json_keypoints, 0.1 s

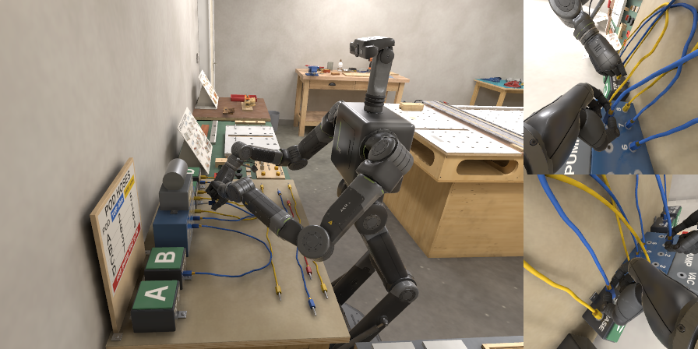R 542 -214 63, 64 -30 -71, 6 94 -34, 3, tips 20 33 108, 18 57 108, 7 45 62, -10 43 56, -22 42 50. L 544 -32 113, 61 -16 -78, -3 97 -22, 2, tips 19 -35 105, 19 -58 108, 6 -45 63, -10 -43 56, -22 -41 51. Base. Camera 483 1093 784, -10 -90 -43, -99 9 5
{"right": {"points": [465.1, -178.8, 148.0, 541.4, -225.3, 67.1, 542.8, -203.2, 59.1], "thumb": [20.5, 32.7, 108.0], "index": [18.4, 57.2, 108.1], "middle": [6.7, 45.0, 62.3], "ring": [-10.3, 42.6, 55.9], "little": [-21.8, 41.7, 50.5]}, "left": {"points": [471.1, -12.8, 206.9, 543.5, -21.8, 111.0, 544.0, -42.9, 115.9], "thumb": [18.9, -34.8, 105.3], "index": [18.7, -58.2, 107.8], "middle": [6.5, -44.8, 62.6], "ring": [-10.3, -42.7, 55.8], "little": [-21.6, -41.5, 51.0]}, "base": [0.0, 0.0, 0.000]}

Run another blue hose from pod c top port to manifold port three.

{"right": {"points": [490.9, -179.9, 126.4, 563.2, -220.3, 39.0, 562.6, -201.5, 32.1], "thumb": [21.8, 59.6, 88.9], "index": [24.2, 34.6, 91.1], "middle": [6.8, 45.0, 62.3], "ring": [-10.4, 42.9, 55.9], "little": [-21.4, 41.7, 50.4]}, "left": {"points": [501.7, -19.4, 194.2, 566.3, -40.5, 94.8, 564.9, -59.8, 100.0], "thumb": [20.5, -56.2, 91.6], "index": [23.3, -36.1, 90.8], "middle": [6.5, -44.8, 62.5], "ring": [-10.5, -43.0, 55.5], "little": [-21.2, -41.4, 51.1]}, "base": [-0.1, 0.0, 0.000]}
